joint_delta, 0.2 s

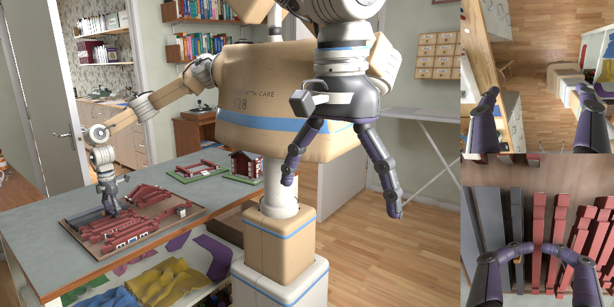R joints 41 57 -55 65 -71 -18 -3, 345 -504 25, 0 0 -100, 0 100 0, 10, tips 0 -13 131, 0 13 131. L joints 128 -13 110 85 84 37 -67, 408 391 398, 0 0 -100, 0 -100 0, 126, tips 0 75 146, 0 -74 147. Torso joints 628. Base. Camera 769 570 575, -67 -68 -30, -70 71 -5

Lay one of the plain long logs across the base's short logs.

R500500500500500500500490t500510494i500485491 B500500500
